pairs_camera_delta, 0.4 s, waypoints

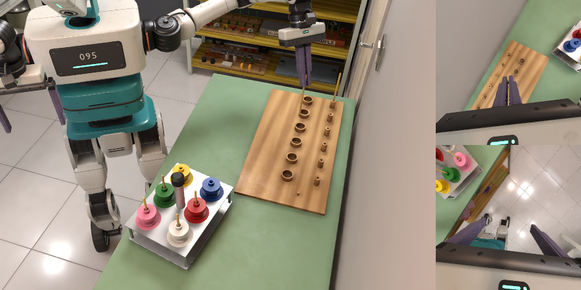R -484 -58 1094, 1 70 72, -98 16 -15, 128. L 265 -192 1254, 15 91 39, -95 25 -21, 5. Base. Camera 1055, -1 -70 -72

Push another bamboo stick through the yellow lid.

R: position x=+0 y=+0 z=+0 rotation rx=+0.0 ry=+0.0 rz=+0.0 | L: position x=-135 y=+56 z=-50 rotation rx=-0.2 ry=-0.3 rz=+0.3 grip=-5 | base forward=+0 left=+0 turn_left=+0.0
